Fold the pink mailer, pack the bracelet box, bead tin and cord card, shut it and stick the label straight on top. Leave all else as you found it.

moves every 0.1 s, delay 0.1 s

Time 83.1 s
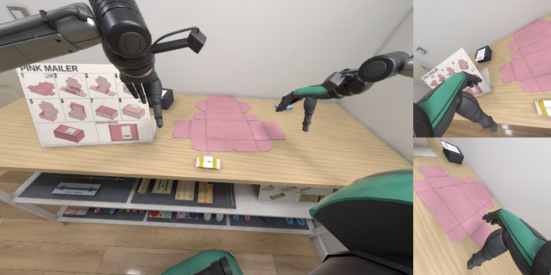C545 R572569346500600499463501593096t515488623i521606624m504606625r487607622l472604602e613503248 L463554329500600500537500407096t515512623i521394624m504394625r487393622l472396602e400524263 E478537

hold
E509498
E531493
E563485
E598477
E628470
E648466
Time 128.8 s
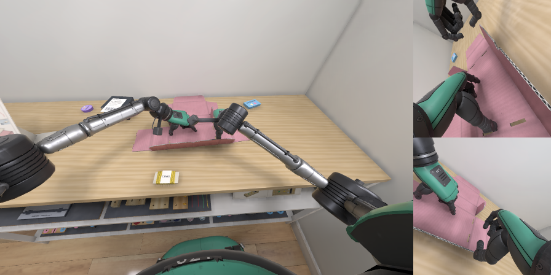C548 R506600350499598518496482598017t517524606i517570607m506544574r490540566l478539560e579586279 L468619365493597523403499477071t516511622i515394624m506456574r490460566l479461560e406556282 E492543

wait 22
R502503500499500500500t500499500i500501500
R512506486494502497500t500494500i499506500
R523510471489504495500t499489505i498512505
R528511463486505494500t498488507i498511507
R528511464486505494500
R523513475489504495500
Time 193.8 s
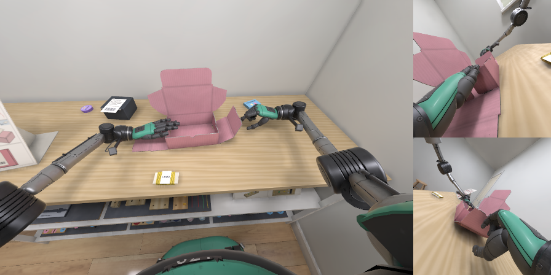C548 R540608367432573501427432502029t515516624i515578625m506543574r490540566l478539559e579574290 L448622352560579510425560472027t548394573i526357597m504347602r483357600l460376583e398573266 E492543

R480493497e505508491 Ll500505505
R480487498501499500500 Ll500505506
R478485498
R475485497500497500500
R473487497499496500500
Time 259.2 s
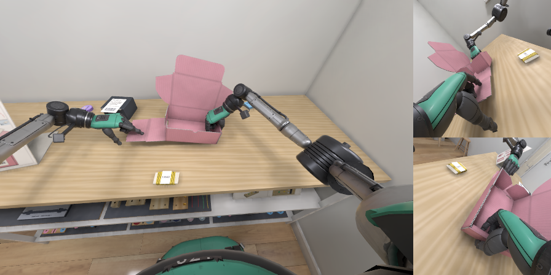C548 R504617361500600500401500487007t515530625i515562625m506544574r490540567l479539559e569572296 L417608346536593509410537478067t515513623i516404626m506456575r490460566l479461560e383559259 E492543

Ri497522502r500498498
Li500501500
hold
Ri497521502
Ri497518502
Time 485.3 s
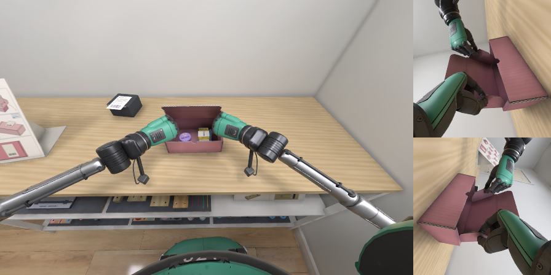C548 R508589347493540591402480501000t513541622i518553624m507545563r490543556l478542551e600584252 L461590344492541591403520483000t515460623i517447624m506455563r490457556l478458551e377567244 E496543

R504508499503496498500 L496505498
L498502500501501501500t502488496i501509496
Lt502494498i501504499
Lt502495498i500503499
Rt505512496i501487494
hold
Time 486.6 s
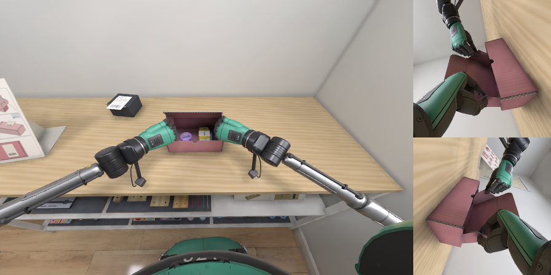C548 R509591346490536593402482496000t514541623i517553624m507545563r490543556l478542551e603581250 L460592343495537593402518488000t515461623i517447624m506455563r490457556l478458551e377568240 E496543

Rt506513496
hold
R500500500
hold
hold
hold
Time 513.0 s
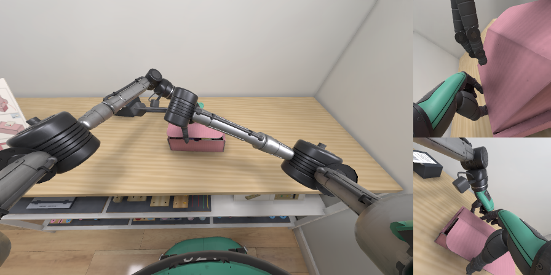C548 R478585341500598518500482598096t515482621i521606624m504607625r487607622l472603603e558573294 L477604376514598514401514500017t512476624i515431625m506457574r490460566l478461560e424553293 E496543

Rt501513504 Li499500500
Rt501514504 Lt505499500
Rt501514504 Lt506499500
Lt507499500
Rt501512503
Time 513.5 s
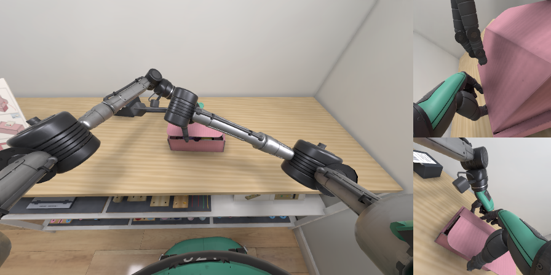C548 R478585340500598518500482598096t515486622i521606624m504607625r487607622l472603603e558573294 L477604376514598514401514500017t513475624i515431625m506457574r490460566l478461560e424553293 E496543

Rt501514504i500498501m500499500l500499501 Lt507499500
R501504502502501500500t501509503i500490502m500493500r500494500l500495503 Lt507499500
R501509501504501500500t500506502m500488500r500488500l500491504 Lt508499500
R501513500505501500500t500505501i500492500m500487500r500489500
R501515500505500500500t501501500i500497499m500495500r500496500l500498501 Lt508499500
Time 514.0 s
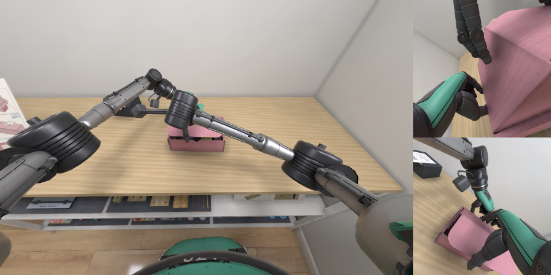C548 R478587341500598520500480598096t514487623i521598626m504600625r487601622l472598606e558574293 L477604376514598514401514500017t513475624i515431625m506457574r490460566l478461560e424553293 E496543

R501515500506500500500i500496500m500496501r500496500l500499501 Li501500500
R500514500506500500500t501511503i500499500m500499500r500495500l500497501
R500511502507500500500t501519505i500497501m500497500
R501509505507500500500t501526506i500494501m500496500r500497500e506500499
R501507508508500500500t502529505i500491501m500495500
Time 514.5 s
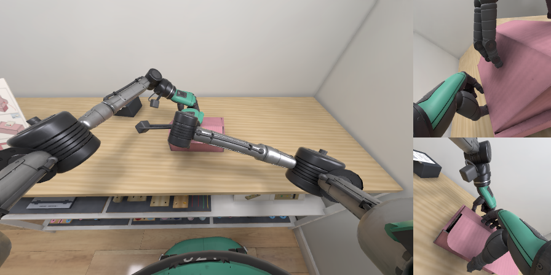C548 R478593340500596529500471596094t514485622i521594625m504594625r487591622l473590609e561577291 L477604376514598514401514501017t515476624i516431626m506457574r490460566l478461560e424553294 E496543

R501506511508501500500t501523505i500493501r500498500 L501501499t508498500
R502506514506501499500t501517504i500494501r500497500 Li499500500
R502505516505501499500
R502503516504500500500 Lt508498499
R502501515504500500500t501512502i500494501r500497500l499503499 Lt508498499
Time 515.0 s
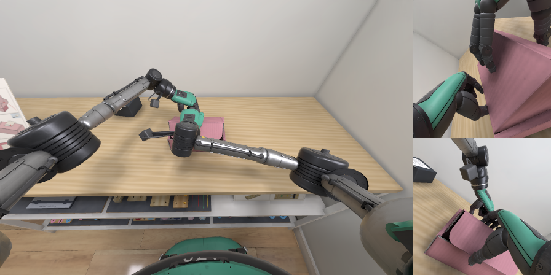C548 R479594345501590543500457590082t514495625i521592626m504591625r487589622l473588609e563576291 L477604376514598514401514501017t515476625i515431626m506457574r490460566l478461560e424553293 E496543

R501500511503500500500i500494500m500497500r500498500
Rt501511501i500495500m500499500l499502499 Lt505498500
Rt501510500i500495500m500498500r500499500l500501500 Lt503498500
Rt501510500i500495500m500498500r500498500 Lt502498500
R500499500t501510500i500493500m500497500l500500499 Lt501498500
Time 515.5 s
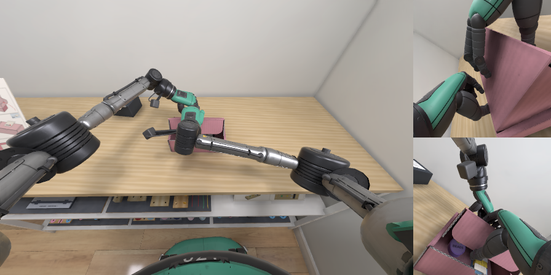C548 R479594350501589546500454589067t514504626i521585626m504588625r487587622l473588610e563576291 L477604375514598514401514500017t519475624i515431626m506457574r490460566l478461560e424553293 E496543

Rt501509499i500492499m500497500r500498500l500498500
Rt501507499i500493499r500498500 Lt500499500
Rt501505499i500497499l499498500 Lt499499500
R500500500500500500500t501504499m500498500l500495500 Lt498500500
Ri500492499m500497500r500499500
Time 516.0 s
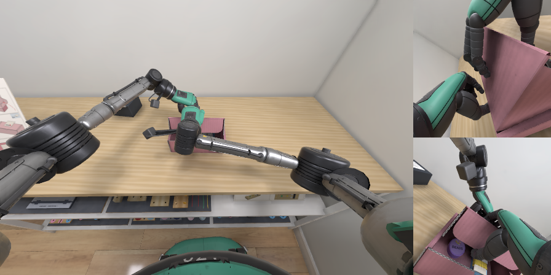C548 R479594350501588547500453588061t515508625i521584626m504585625r488584622l473586609e563576291 L478604375514598514401514500015t519474624i515431626m506457574r490460566l478461560e424553293 E496543

Rt501511500i500487500m500495500r500498500 Lt497501500
R501501500499500501500t501513499i500486499m500494499r500497500
Rt501517498i499484498m500491499l500499500
R501502499498501501500t500517498i499484498m500491500r500497500l500495500
R500503499496501500500 Lt500501500
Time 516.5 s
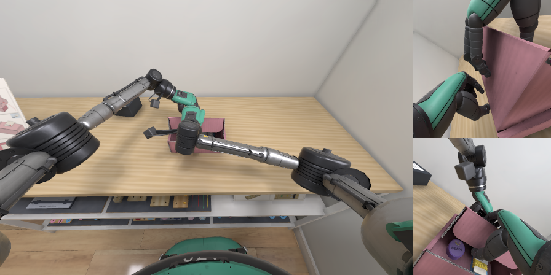C548 R479594350500588547500453588054t515512624i521580625m504581624r488582622l473582609e564576291 L478604375514598514401514500016t515474624i515431626m506457574r490460566l478461560e424553293 E496543

R500505499494500500500t501509499i500495500m500496500r500498500
R500506498492500500500t501503499i500499500m500499500
R500504498492500500500t500497500i500504500m500503500r500499500
R500504500491500500500t500496501i500503501m500503501
R501504501490500500500t500496501i500502501m500502501
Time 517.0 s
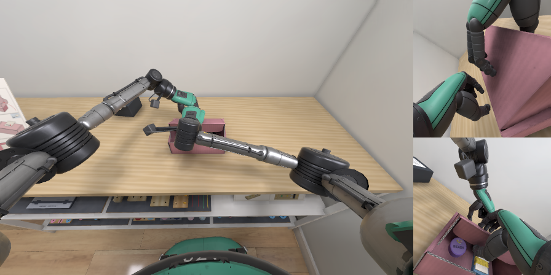C548 R479595349500592540501460592046t515516624i521577625m504578625r488579622l473577609e562576291 L477604375514598514401514500017t515475624i515431626m506457574r490460566l478461560e424553293 E496543

R501505502490500500500t500498500
R500504502491500500500t500499500i500501500e497496503
R500504501494500500500t500502500i500496500r500499500
Rt501506500i500494500m500497500 L500500500
hold
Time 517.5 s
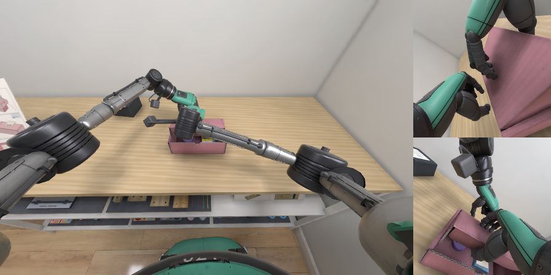C548 R479596349500596528501472596059t514507625i521580626m504582626r488579622l473577609e561575292 L478604375514598514401514500017t515475624i515431626m506457574r490460566l478461560e424553293 E496543

Rr500499500
Rt500506500i500496499
Ri500496499
Rr500499500
R500504498498500500500t500503500i500498500m500499500
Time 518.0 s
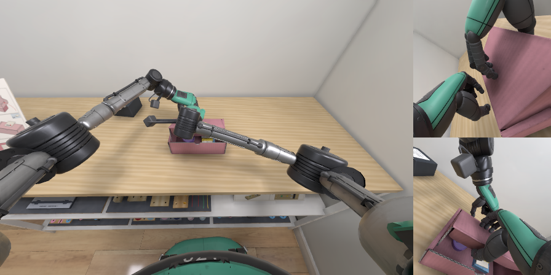C548 R479596349500596528501472596056t514509625i521579625m504581625r488578622l473577609e561575292 L477604375514598514401514500017t515475624i515431626m506457574r490460566l478461560e424553293 E496543

R499505495496500500500t500499500i500500501m500500501r500501500
R498506493495500500500i500501500m500501500l500501500
R498506492495500500500t500499500i500501500m500501500r500502500l500502500
R498506491494500500500t500499500i500501500m500500499r500502500l500503500
R498506491493500500500t500499500i500501500m501500500r500503500l500504500
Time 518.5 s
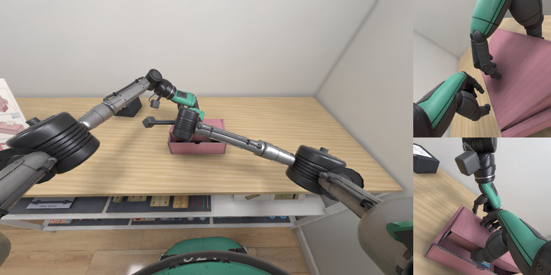C548 R479597347500597524501476597067t514504624i521584626m503587626r488581622l473578609e561576291 L477604375514598514401514500017t515475624i515431626m506457574r490460566l478461560e423553293 E496543

R498505491493500500500t501494500i500510500m501506500r500513499l500512499
R499505490492500500500t501488499i500514499m501512499r500516499l500518496
R499506490491499501500t502481497i500521497m501517499r500520499l500518494
R499506490491499501500t502479495i500519495m500518498r500515500l500513494
R499505492492500500500t502483494i500508498m500508500l499508496
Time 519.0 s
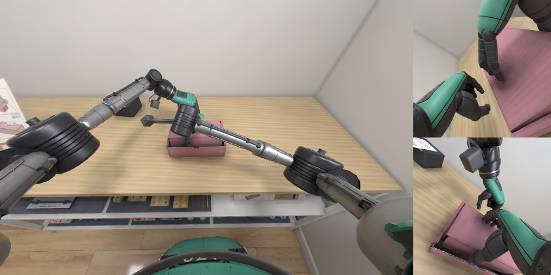C548 R478599342499599512501488599095t515495624i521604624m504604625r487602621l473599605e559576291 L477604375514598514401514500017t515475624i515431626m506457574r490460566l478461560e424553293 E496543

R499504494492500500500i500499501m500500501r500503500
R499503497492500500500t502489496i500496502m500496501
R500504499492500500500t502500501m500494502
R500506500492500500500t501506504i500497501m500493502
R500507500492500500500m500492502
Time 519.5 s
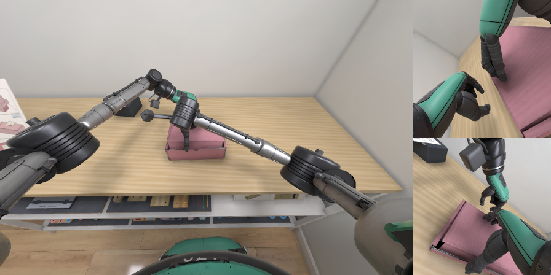C548 R478599341499600502501498600096t518482620i521607624m504611624r487607621l472605602e558577292 L477604375514598514401514500017t515475624i515431626m506457574r490460566l478461560e423553294 E496543

R501507500494500500500t497505502m500492502
hold
R501506499m501492502
Rm500492503
hold
R500505497m500491503
R501500490501498500500
